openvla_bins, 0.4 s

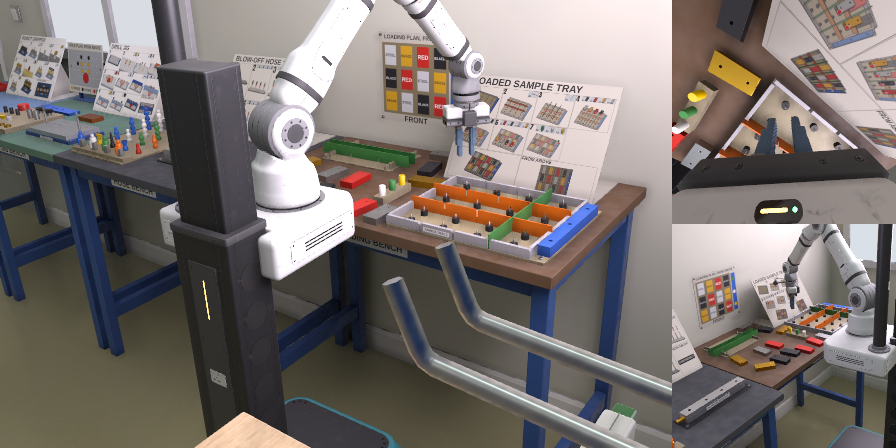R 338 -192 1802, 7 92 39, 99 -10 6, 20. Base. Camera 673, -6 -92 -40

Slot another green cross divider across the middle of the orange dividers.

92 107 184 125 75 106 47 128 128 128
